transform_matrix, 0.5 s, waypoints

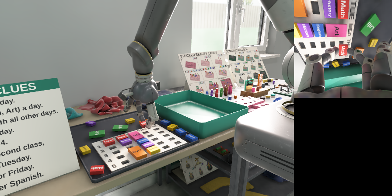R 531 152 70, 18 -12 -98, 98 -6 19, 24, tips 0 -24 176, 30 112 168, 0 23 178, -30 111 167. Base. Camera -83 562 387, 79 -54 -29, -57 -82 -3
matrix: 0.080 0.980 0.180 0.531 0.991 -0.059 -0.117 0.152 -0.104 0.188 -0.977 0.070; gripper: 0.024; thumb: 0.000 -0.024 0.176; index: 0.030 0.112 0.168; middle: 0.000 0.023 0.178; ring: -0.030 0.111 0.167
base: 0.000 0.000 0.000

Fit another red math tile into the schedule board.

matrix: 0.056 0.985 0.162 0.533 0.992 -0.038 -0.117 0.152 -0.109 0.167 -0.980 0.050; gripper: 0.010; thumb: 0.000 -0.020 0.174; index: 0.030 0.117 0.163; middle: 0.000 0.017 0.176
